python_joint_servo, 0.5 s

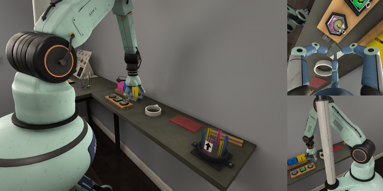R joints -48 40 107 -14 28 28, 303 361 56, 1 0 -100, 85 52 1, 40, tips 0 -29 133, 24 13 132, -24 13 132. Torso joints 273. Base. Camera 98 -463 410, 29 88 -36, 95 -31 1
arm.servo_j([-0.830, 0.692, 1.871, -0.245, 0.487, 0.489])
arm.gripper.move(0.040)
arm.move_thumb(0.000, -0.029, 0.133)
arm.move_index(0.024, 0.013, 0.132)
arm.move_middle(-0.024, 0.013, 0.132)
torso.move(0.273)
base.move(0.000, 0.000, 0.000)

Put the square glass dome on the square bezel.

arm.servo_j([-1.051, 0.780, 1.729, -0.231, 0.564, 0.586])
arm.gripper.move(0.026)
arm.move_thumb(0.000, -0.026, 0.131)
arm.move_index(0.018, 0.010, 0.130)
arm.move_middle(-0.018, 0.010, 0.130)
